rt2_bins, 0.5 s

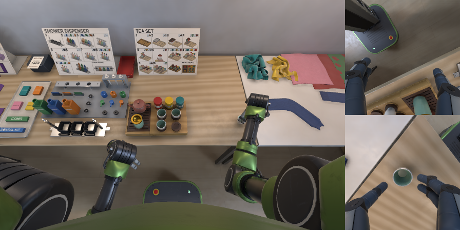R 522 -419 882, 0 0 -100, -74 67 0, 63, tips 0 -41 145, 12 39 147, -12 39 147. L 282 229 917, 0 0 -100, 58 82 0, 126, tips 0 75 145, 12 -74 146, -12 -74 146. Base. Head 0 62. Camera 96 -1 1694, 47 0 -88, 0 -100 0

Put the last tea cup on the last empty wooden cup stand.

0 128 129 106 127 128 128 108 128 124 128 128 132 128 128 132 128 128 128 128 128 128 128 0 128 128 128 128 128 128 128 128 128 128 128 128 128 128
